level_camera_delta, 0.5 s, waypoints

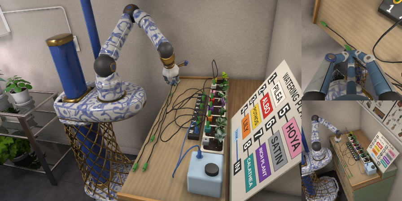R 69 543 1124, 13 90 42, -25 44 -86, 0, tips 0 -8 146, 6 2 148, -8 3 148. Base. Camera 661, -6 50 87, 99 11 0

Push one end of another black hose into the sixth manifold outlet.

R496479496498501501519t500517490i475487481m528486480
